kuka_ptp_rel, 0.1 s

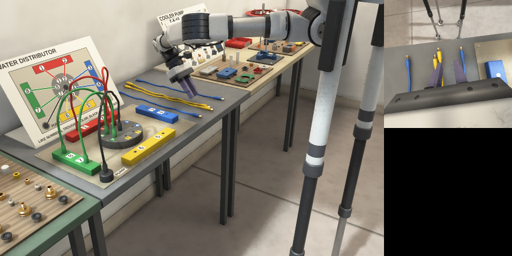R joints -52 92 112 81 -118 -98 -43, 669 111 70, -59 -12 -80, -29 96 7, 26. Torso joints 679. Base. Camera -303 1047 641, 64 -61 -47, -70 -72 -2

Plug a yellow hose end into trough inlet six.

PTP_REL {A1 1.60, A2 -1.14, A3 -0.31, A4 -2.23, A5 -1.23, A6 -2.30, A7 1.37}
SET_torso({t1 -2.2})
